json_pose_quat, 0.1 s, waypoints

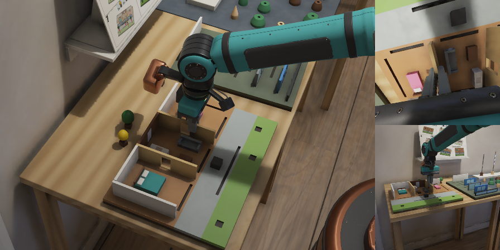R 717 -67 824, 0 0 -100, 31 95 0, 5. Camera 702 811 1830, 2 -66 -75, -99 -9 5
{"arm": {"position": [0.717, -0.067, 0.824], "rotation": [0.001, 0.156, 0.988, 0.001], "gripper": 0.005}}

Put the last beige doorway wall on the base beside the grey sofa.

{"arm": {"position": [0.717, -0.067, 0.823], "rotation": [0.002, 0.156, 0.988, 0.001], "gripper": 0.000}}
